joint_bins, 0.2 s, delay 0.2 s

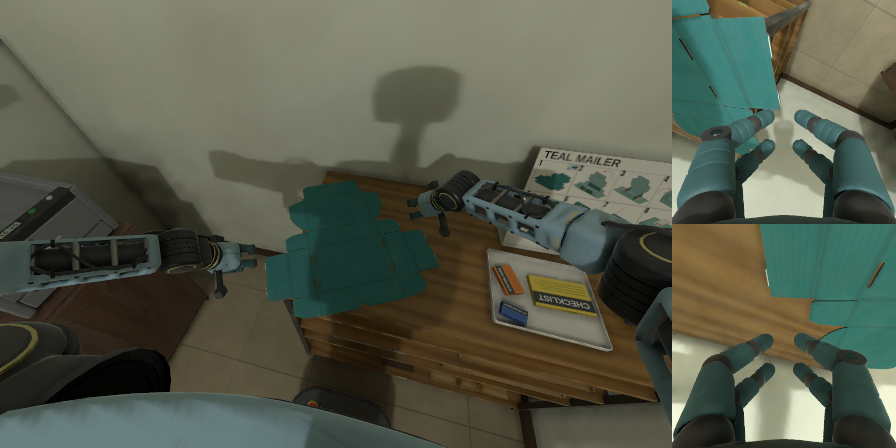R joints 79 22 -107 62 71 -40 -60, 666 -117 972, 49 14 -86, -39 92 -7, 20, tips 19 -18 131, 19 18 131, -19 18 131, -19 -18 131. L joints 54 89 -95 125 39 -37 -7, 393 331 951, 45 -10 -89, -32 91 -26, 19, tips 19 18 131, 19 -17 131, -19 -18 131, -19 18 131. Torso joints 853. Base. Camera 125 18 1545, 59 14 -79, 23 -97 0

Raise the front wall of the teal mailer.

111 115 130 100 115 151 133 46 128 128 128 128 128 128 128 128 128 128 128 128 118 115 128 112 115 135 140 45 128 128 128 128 128 128 128 128 128 128 128 128 128 128 128 128
